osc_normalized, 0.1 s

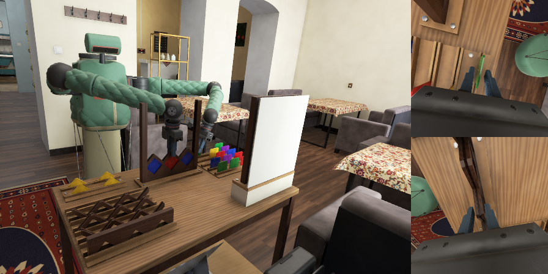R 884 164 119, 0 0 -100, 99 15 0, 24. L 735 389 50, 5 -36 -93, -99 -15 0, 24. Base. Camera 1873 -270 554, -81 50 -31, 50 86 8

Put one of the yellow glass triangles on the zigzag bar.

[0.001, 0.002, 0.025, 0.000, 0.000, 0.000, 0.45, 0.000, 0.000, 0.000, 0.000, 0.000, 0.000, 0.57, 0.000, 0.000, 0.000]
